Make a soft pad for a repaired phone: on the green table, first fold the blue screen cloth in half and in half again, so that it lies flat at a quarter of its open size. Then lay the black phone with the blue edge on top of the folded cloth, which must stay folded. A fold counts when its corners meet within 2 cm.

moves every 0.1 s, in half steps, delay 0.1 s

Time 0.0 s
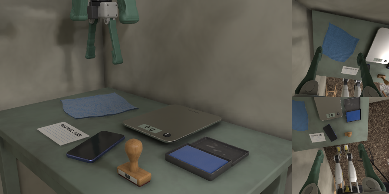C517 R482505377500600500570500429124e501384316 L469538474500600500570500429124e409474425

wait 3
L503504500499502498500
L506506498e499508496
L509508499496502498500e500512493
L510510497496504498500e500514493
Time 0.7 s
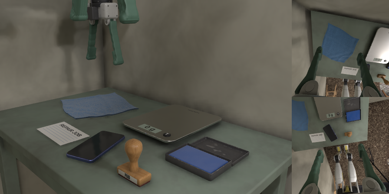C517 R483505377500600500570500429124e501384316 L470539474501600499569499428124e409474425

L510510500496506495500e498514494
L513512501498506494500e499518491
L515512504497506492500e499520491
L517516503497506492500e499522488
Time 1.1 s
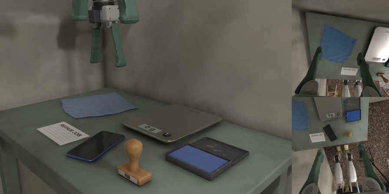C517 R483505377500600500570500429124e501384316 L473542474505600495566493425124e409478423

L517514507499506491500e499522488
L519516509500508490500e498524487
L515518511500508490500e497528485
L515516514502506489500e497528482
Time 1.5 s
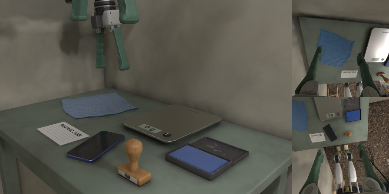C517 R483505377500600500570500429124e501384316 L476545476510599493562489422124e408482422

L513518518505506489500e495530484
L512518521507508490500e497528482
L508518521509508489500e494530482
L505514524509508489500e493528483
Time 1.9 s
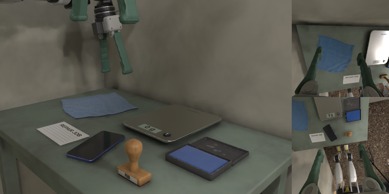C517 R483505377500600500570500429124e501384316 L479549480519598496556486418124e407488418

L499516523510506490500e493528483
L498516524513506493500e494526482
L495514524513506493500e495524484
L491514521511506495500e495524484
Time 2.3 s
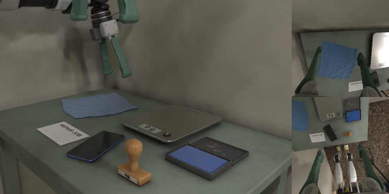C517 R483505377500600500570500429124e501384316 L478552485525597502551489414124e406493415

L488512521512504496500e494522485
L487512519512504499500e494518485
L486510518512504499500e495516489
L486510515510502500500e495516489
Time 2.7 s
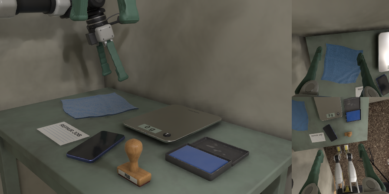C517 R483505377500600500570500429124e501384316 L476554489527596508548494412124e405496412

L488506514509502499500e496512491
L490506510507502500500e497510492
L490506507506502501500e498506494
L494504505e500504497
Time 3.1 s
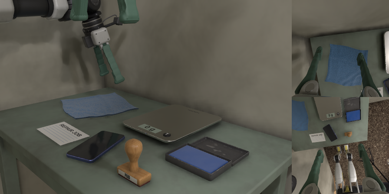C517 R483505377500600500570500429124e501384316 L473556492528595513546499411124e404499410

L497500502
hold
L500500500
hold
hold
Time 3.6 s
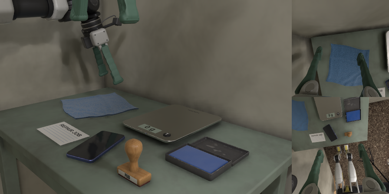C517 R483505377500600500570500429124e501384316 L472556492528595514546500411124e404500410

L500504507500500500477
L501508512500500500460
L501510512500500500460
L501512512501500502460
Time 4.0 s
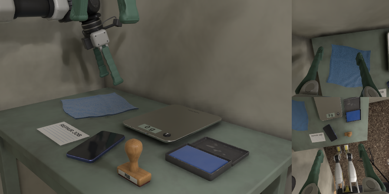C517 R483505377500600500570500429124e501384316 L472558494528595514546500411103e405498411

L501512512501500502460
L501510512502500499460
L499510513502500499460
L499514513500500500463
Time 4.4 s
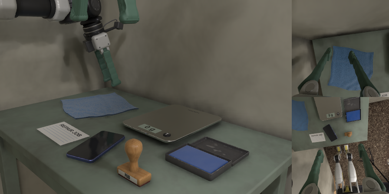C517 R483505377500600500570500429124e501384316 L473560496527595515546500411046e405496413

L501524514
L501534514
L501526509
L501512504
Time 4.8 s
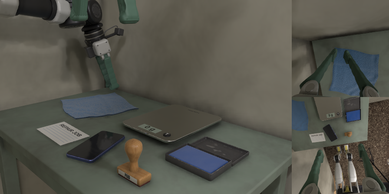C517 R483505377500600500570500429124e501384316 L473566499527595514546500411024e405492416

hold
hold
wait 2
L500502500
L500506500
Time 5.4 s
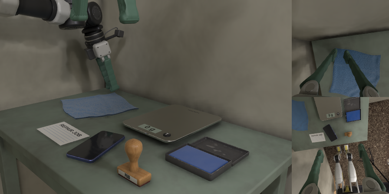C517 R483505377500600500570500429124e501384316 L473566499527595515546500411024e405491417

L501508502
L501510502
L500512500
L500512500
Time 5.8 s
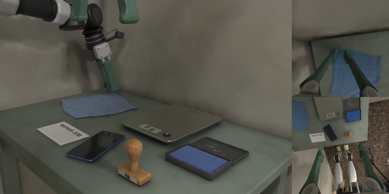C517 R483505377500600500570500429124e501384316 L473568499527595514546500411024e405490418

L501510502
L500510500
L500510500
L500512500
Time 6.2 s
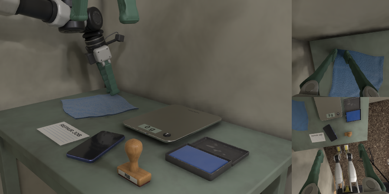C517 R483505377500600500570500429124e501384316 L473571499527595514546500411024e405489419

L500510500
L499500498
hold
hold
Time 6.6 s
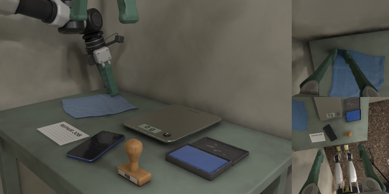C517 R482505377500600500570500429124e501384316 L473571500527595515546500411024e405489419

hold
hold
hold
L503506498500500500492
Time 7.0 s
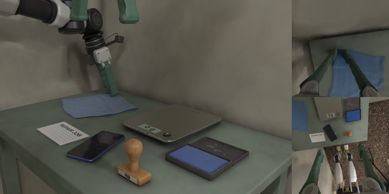C517 R483505377500600500570500429124e501384316 L473571499527595515546500411024e405489419

L505508494500500500490
L505510489500500500490
L503508488498500501490
L503508490498500501493
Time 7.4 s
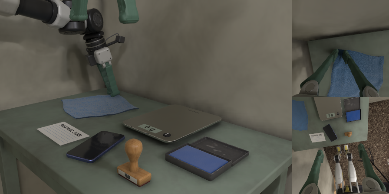C517 R482505377500600500570500429124e501384316 L474571498527595515546501411011e406490418

L503506493499500498495
L501506494
L499504496500500500495
hold
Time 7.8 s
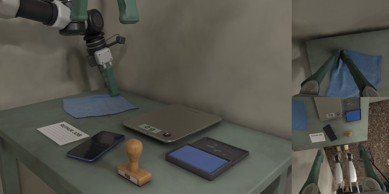C517 R482505377500600500570500429124e501384316 L474572497528595514546500411001e406491417

hold
hold
L504476492
L510448480497500500500
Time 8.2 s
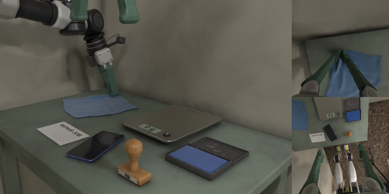C517 R483505377500600500570500429124e501384316 L474572497528595514546500411001e406491417

L520440466
L523452454497502500500
L529468442497502500500
L533484439497500500500
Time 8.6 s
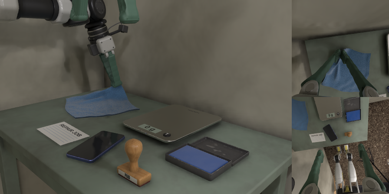C517 R483505377500600500570500429124e501384316 L478561490528595513545499411001e407497410

L533506436497500500500
L530522443497502500500
L523540454496502498500
L516546468496500498500
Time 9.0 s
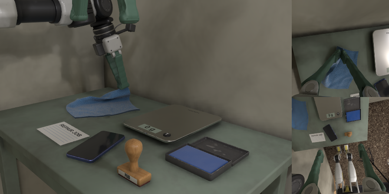C517 R483505377500600500570500429124e501384316 L485561477529595511545497411001e409502402

L510536480
L504516492
L500504497
hold
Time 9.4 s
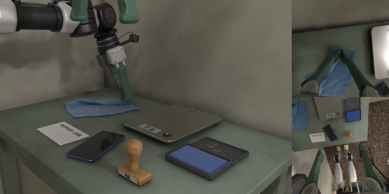C517 R483505377500600500570500429124e501384316 L487568472529595509545495411001e410503399

hold
hold
hold
L505498496500508500500
L510496493500514500517
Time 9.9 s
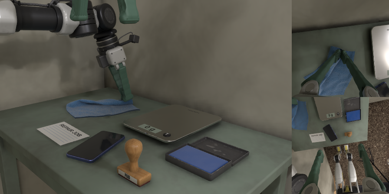C517 R483505377500600500570500429124e501384316 L488568472530595509543495410001e410503399

L508496494500510500500
hold
hold
hold
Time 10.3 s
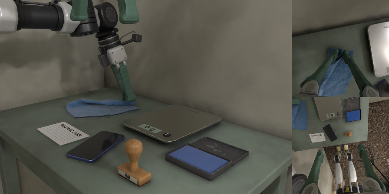C517 R483505377500600500570500429124e501384316 L489567471530595507538495408017e410502400

hold
L500498500
L496480501500504500500
L488462501500512500500
L480464502501522502500
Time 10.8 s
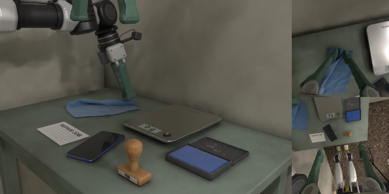C517 R483505377500600500570500429124e501384316 L488563471530595506535495406017e410503400

L470478502502532503503
L465486503502536506500
L465488503502536506500
L468488504502536503500
